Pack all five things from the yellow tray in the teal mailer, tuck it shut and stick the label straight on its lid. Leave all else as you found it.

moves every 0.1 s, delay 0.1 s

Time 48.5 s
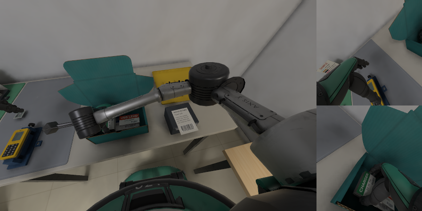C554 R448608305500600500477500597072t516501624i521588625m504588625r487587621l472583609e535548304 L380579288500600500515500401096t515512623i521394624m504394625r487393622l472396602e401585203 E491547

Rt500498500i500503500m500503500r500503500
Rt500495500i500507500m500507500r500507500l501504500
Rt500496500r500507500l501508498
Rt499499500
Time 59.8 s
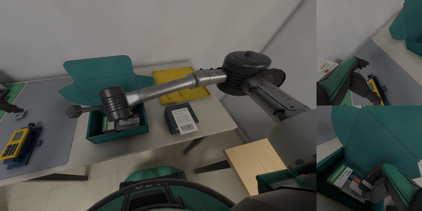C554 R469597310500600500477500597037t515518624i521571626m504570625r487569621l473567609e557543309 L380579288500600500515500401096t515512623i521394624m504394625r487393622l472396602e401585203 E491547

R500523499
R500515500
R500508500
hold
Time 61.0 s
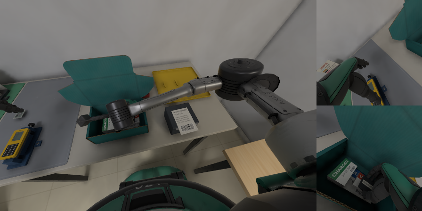C554 R469606309500600500477500597039t515517625i521571626m504571625r488569622l473567609e557547308 L380579288500600500515500401096t515512623i521394624m504394625r487393622l472396602e401585203 E491547

Rt500499500i500502500m500502500r499502500l500503500
Rt500498500i500503500m500503500r500503500l500503500
Rt500495500i500507500m500507500r500507500l500507500
Rt500491500i500512500m500512500r500512500l500517500
Rt500488500i500514500m500514500r500514500l500520499
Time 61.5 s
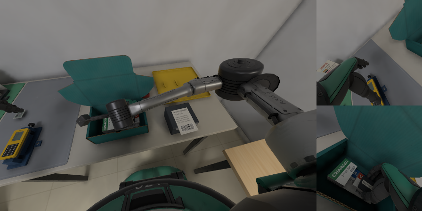C554 R469606310500600500477500597046t515514625i521575626m504575625r487573622l473571609e557547308 L380579288500600500515500401096t515512623i521394624m504394625r487393622l472396602e401585203 E491547

Rt500493500r501513500
hold
Rm500502500
Rr500501500
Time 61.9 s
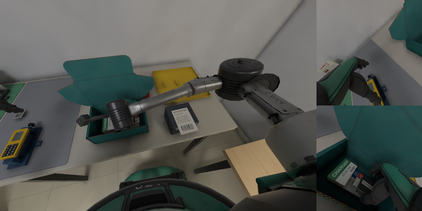C554 R469606310500600500477500597069t515504625i521589626m504588625r488589622l472591608e557547308 L380579288500600500515500401096t515512623i521394624m504394625r487393622l472396602e401585203 E491547

R500499500
R500496500
R500483500e501496501
R502469500e502490502
R508458501e508484503
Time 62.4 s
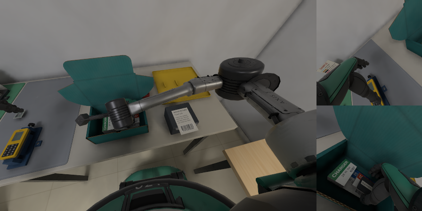C554 R469603309500600500477500597070t515504625i521589626m504589625r488590622l473591608e557546308 L380579288500600500515500401096t515512623i521394624m504394625r487393622l472396602e401585203 E491547

R517457502
R533467503
R548479505
R557486506
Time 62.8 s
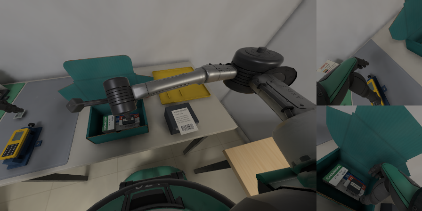C554 R475588310499600500477500597070t515504625i521589626m504589625r488590622l473591608e564540309 L380579288500600500515500401096t515512623i521394624m504394625r487393622l472396602e402585203 E491547

R560488507500500499500
R558489509
R555489512
R551489520
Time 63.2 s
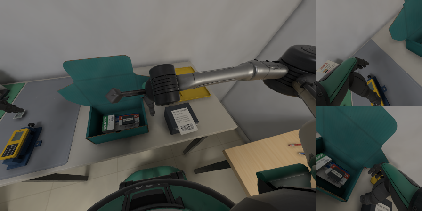C554 R498582313500600500477500597070t515504625i521589626m504589625r488590622l473591608e589536302 L380579288500600500515500401096t515512623i521394624m504394625r487393622l472396602e401585203 E491547

R547489528
R542490537
R538491544
R536491548
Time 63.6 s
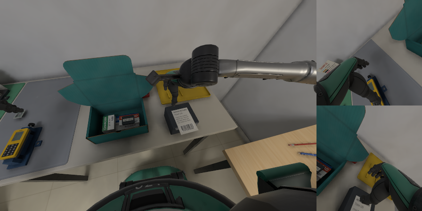C554 R517578323500600500477500597070t515504625i521589626m504589625r488590622l473591608e608532288 L380579288500600500515500401096t515512623i521394624m504394625r487393622l472396602e401585203 E491547

R533491546
R521493530
R509497512
hold
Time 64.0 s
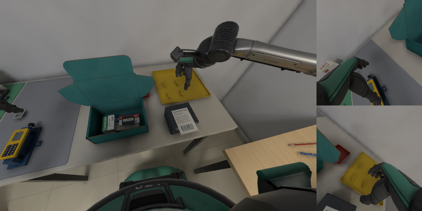C554 R530575340500600500477500597070t515504625i521589626m504589625r488590622l473591608e614531281 L380579288500600500515500401096t515512623i521394624m504394625r487393622l472396602e401585203 E491547

hold
hold
hold
hold
hold
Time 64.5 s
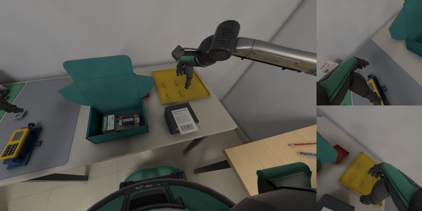C554 R530575340500600500477500597070t515504625i521589626m504589625r488590622l473591608e614531281 L380579288500600500515500401096t515512623i521394624m504394625r487393622l472396602e401585203 E491547

hold
B499500500
B492503500
B478508500
B463513500
B451517500
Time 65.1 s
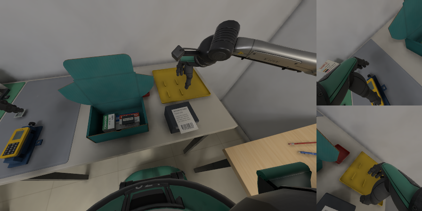C555 R530576339500600499477501597070t515504625i521589626m504589625r488590622l473591608e614531279 L380579287499600499514499401096t515512623i521394624m504394625r487393622l472396602e401585201 E491547

B446519500
B446519499
B453516499
B465512500
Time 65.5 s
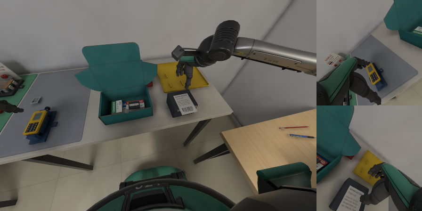C554 R530575340500600500477500597070t515504625i521589626m504589625r488590622l473591608e614531282 L380579288500600500515500401096t515512623i521394624m504394625r487393622l472396602e401585204 E491547

R501502503 B481506500
hold
hold
hold
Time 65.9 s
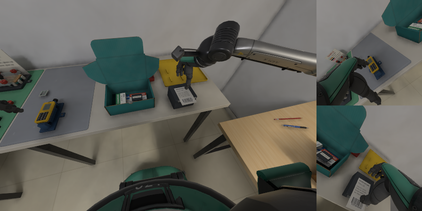C554 R530575340500600501477499597070t515504625i521589626m504589625r488590622l473591608e614531282 L380579288500600501515501401096t515512623i521394624m504394625r487393622l472396602e402585204 E491547

hold
hold
hold
hold
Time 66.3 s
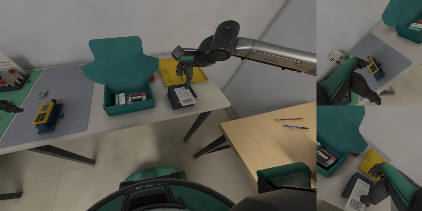C554 R530575340500600500477500597070t515504625i521589626m504589625r488590622l473591608e614531281 L380579288500600500515500401096t515512623i521394624m504394625r487393622l472396602e401585203 E491547

hold
hold
hold
hold
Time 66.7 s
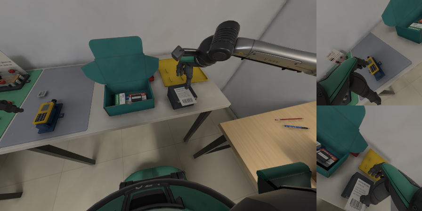C554 R530575340500600500477500597070t515504625i521589626m504589625r488590622l473591608e614531280 L380579288500600500515500401096t515512623i521394624m504394625r487393622l472396602e401585203 E491547

R498500499500500501500
R495501498499501504500
R489501496497502507500
R483501494495504510500
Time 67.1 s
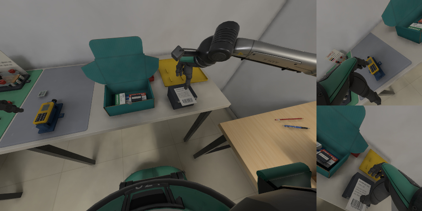C554 R529575340498600500478500597070t515504625i521589626m504589625r488590622l473591608e614531281 L380579288500600500515500401096t515512623i521394624m504394625r487393622l472396602e401585203 E491547

R477500492494505514500
R472500489492506518500e498500503
R468499486489507522500e497499503
R464497484486509524500e497500504
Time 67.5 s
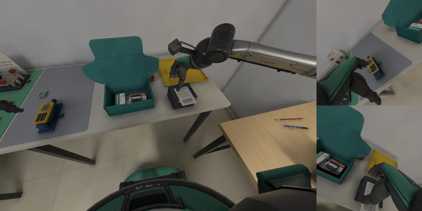C554 R520576336480598492484504599070t515504625i521589626m504589625r488590622l473591608e613532282 L380579288500600500515500401096t515512623i521394624m504394625r487393622l472396602e401585203 E491547

R460494482482511527500e496502505
R457491480479513529500e495503506
R457487479475514531500e494504506
R457482478471515532500e494504506
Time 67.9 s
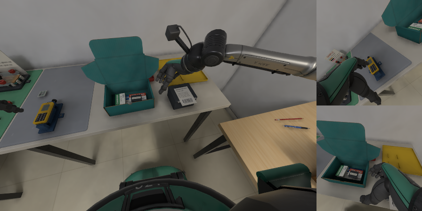C554 R503573329445580478494523597070t515504625i521589626m504589625r488590622l473591608e611533284 L380579288500600500515500401096t515512623i521394624m504394625r487393622l472396602e401585203 E491547

R458478479467516532500e493504507
R459474480462517532500e493503508
R462472482458518533500e493505507
R466470485453518532500e493506507
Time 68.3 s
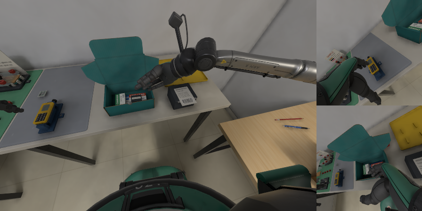C554 R484563320412535468495560580070t515504625i521589626m504589625r488590622l473591608e608534287 L380579288500600500515500401096t515512623i521394624m504394625r487393622l472396602e401585203 E491547

R471468488449517531500e492506507
R475468493446516530500e492507507
R479470497443515529500e491506507
R483473501441514528500
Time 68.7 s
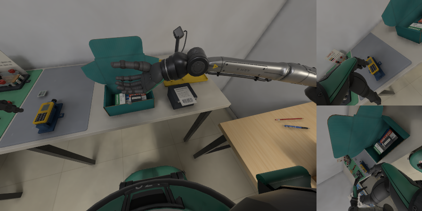C554 R472548316403476489474592528070t515504625i521589626m504589625r488590622l473591608e605536290 L380579288500600500515500401096t515512623i521394624m504394625r487393622l472396602e401585203 E491547

R486477504439512527500
R489481507438510526500
R492485510438508526500e489509507
R494490511439506525500e489512506
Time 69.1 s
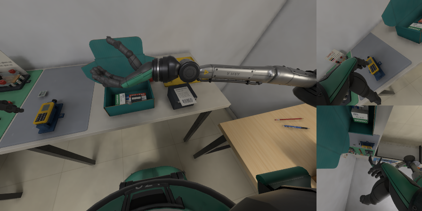C554 R466538320421452538440571463070t515504625i521589626m504589625r488590622l473591608e601537294 L380579288500600500515500401096t515512623i521394624m504394625r487393622l472396602e401585203 E491547

R496495511441505525500e490512505
R497498512443504525500e490509505
R498501511445504525500e490508505
R499504511447503525500e491507505
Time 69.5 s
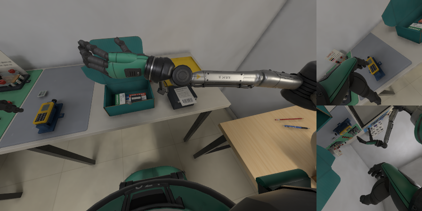C554 R465536326439476576422500438070t515504625i521589626m504589625r488590622l473591608e597541296 L380579288500600500515500401096t515512623i521394624m504394625r487393622l472396602e401585203 E491547

R499506510451503524500e491505505
R500508510455503523500e491506504
R501508508459503522500e492506503
R502509508462504521500e493506503
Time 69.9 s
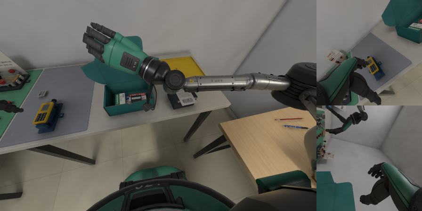C554 R465540331445513583431438464070t515504625i521589626m504589625r488590622l473591608e594543298 L380579288500600500515500401096t515512623i521394624m504394625r487393622l472396602e401585203 E491547

R501509507466504520500e493505503
R501509506471504518500e493504503
R502508505475504515500e494503502
R502508504479504513500e496503502
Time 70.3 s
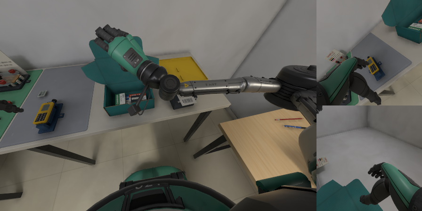C554 R466544334442535574452412504070t515504625i521589626m504589625r488590622l473591608e591545299 L380579288500600500515500401096t515512623i521394624m504394625r487393622l472396602e401585203 E491547

R502505503483503511500e496502502
R502505502487502508500e497501501
R501503502491502505500e498501501
R501501501496501503500
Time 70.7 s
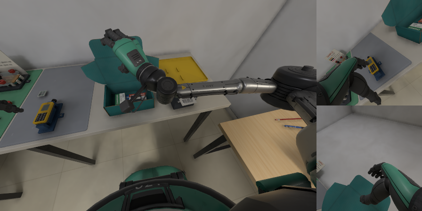C554 R466547335439543566467410528070t515504625i521589626m504589625r488590622l473591608e589546299 L380579288500600500515500401096t515512623i521394624m504394625r487393622l472396602e401585203 E491547

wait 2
R500500500500500500500
hold
Lm500501500r500501500
R503489503499504499500 L505498510505501500500t500494501i500506501m500506500r500506500l500504502
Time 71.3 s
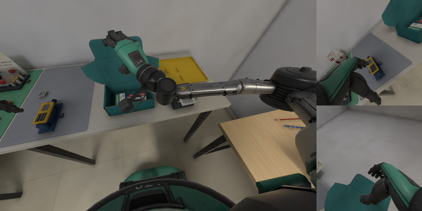C554 R467548335438544565470410532070t515504625i521589626m504589625r488590622l473591608e589547299 L380579288500600500515500401096t515512623i521394624m504394625r487393622l472396602e401585203 E491547

R509472510497510498500e496481506 L512494526512502501500t500489501i500511501m500512500r500512500l500509504
R510464515496514498500e492475510 L517492538517503501500t500488501i500512501m500512500r500512500
R508470518496515498500 L519491542519503501500t500493500i500505500m500501500r500506500l500504502
R500487521495515497500 L519493542520503501500t500489501i500505501m500502500r500505500l501505502
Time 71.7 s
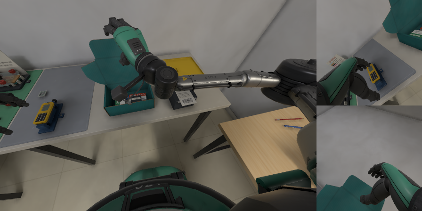C554 R469540339446547570472412538070t515504625i521589626m504589625r488590622l473591608e588541301 L384577297499599513512513402082t515502624i521405626m504405625r488404622l472403606e403587205 E491547

R492503524495515497500 L518492542520503501500t500498500i500502500m500503500r500503500l501504502
R485518526496515497500 L518492542520503501500t500498500i500503500r500504500
R481528527496516498500e457510510 L518492543520503501500m500505500r500502500
R478533528496516498500e454511508 L519493543521503501500t500491500i500502500m500502500
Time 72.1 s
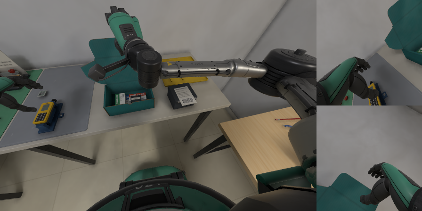C554 R468539348463553576478415549070t515504625i521589626m504589625r488590622l473591608e577540306 L391574314499592538508538408072t515496625i521409626m504408625r488409622l473408608e409592211 E491547

R478533528496515498500e453511505 L519493543521503501500t501479499i500509500m500505500
R484526521497511498500 L519494543520503501500t500498500i500501500m500501500
R492512511498506499500 L519493543520503501500t500509500
L519493543520503501500t499513500
